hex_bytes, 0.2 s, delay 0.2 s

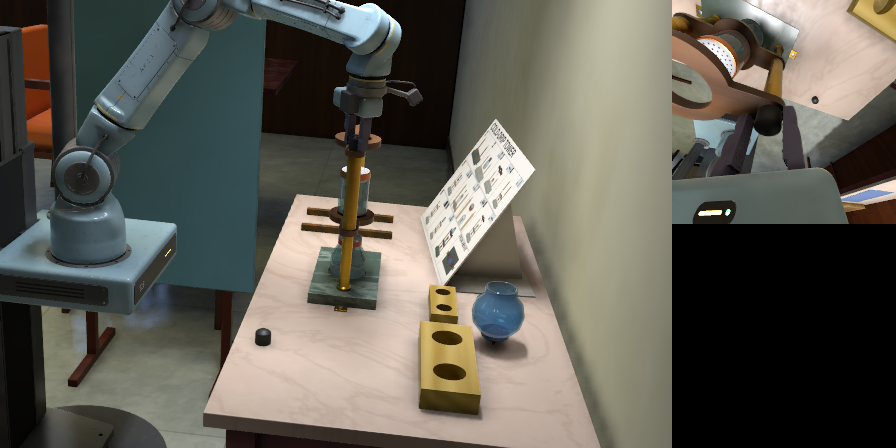R 75 388 1478, 0 100 0, 50 0 -87, 36. Camera 702, 3 35 94, 100 -7 0

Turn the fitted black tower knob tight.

8527EC8037FF7F92A280A
